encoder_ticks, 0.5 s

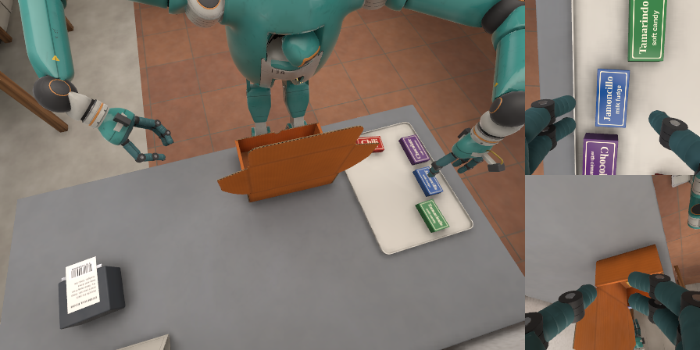R joints 69 119 -68 104 -24 60 1, 409 -404 190, 21 63 -75, -95 31 -1, 29, tips 0 -24 145, 12 23 146, -12 23 147. L joints 82 80 -58 91 -94 82 -52, 557 375 104, 13 2 -99, 10 -99 0, 69, tips 0 43 145, 12 -43 147, -12 -43 146. Torso joints 423. Base. Camera 771 -186 753, -40 5 -92, 15 99 -1
2839,3407,1279,3232,1771,2735,2059,29,0,-24,145,12,23,146,-12,23,147,2981,2953,1383,3088,982,2979,1453,69,0,43,145,12,-43,147,-12,-43,146,423,0,0,2048

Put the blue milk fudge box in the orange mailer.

2839,3408,1279,3233,1771,2735,2059,30,0,-24,145,12,23,146,-12,23,147,2903,2908,1355,3065,926,2883,1441,63,0,41,145,12,-39,147,-12,-39,146,423,0,0,2048
